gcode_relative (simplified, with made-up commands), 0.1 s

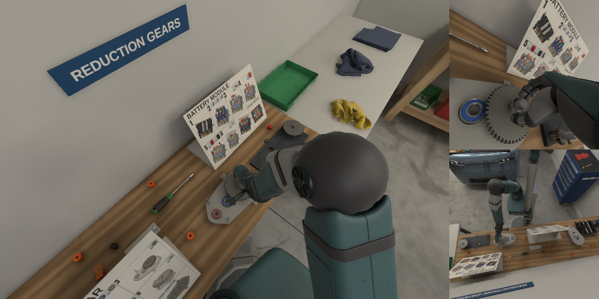R 226 446 75, 1 1 -100, 36 93 1, 39, tips 15 19 124, 24 74 126, 6 74 126. Base. Head 53 58. Camera -18 229 842, 32 42 -85, 80 -60 0

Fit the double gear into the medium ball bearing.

G91 G1 X0.3 Y0.1 Z10.0 A0.0 B0.0 C0.0 S39.2
